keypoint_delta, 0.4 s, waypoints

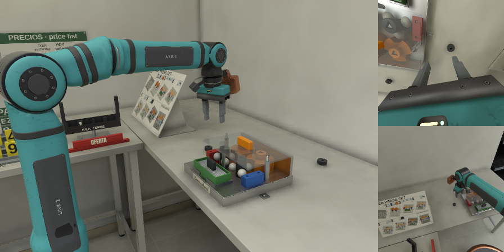R 84 299 975, 5 100 6, -80 1 60, 55. Camera 446, -1 32 95, 100 3 0

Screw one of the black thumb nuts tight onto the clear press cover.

R487575544489502498488501481
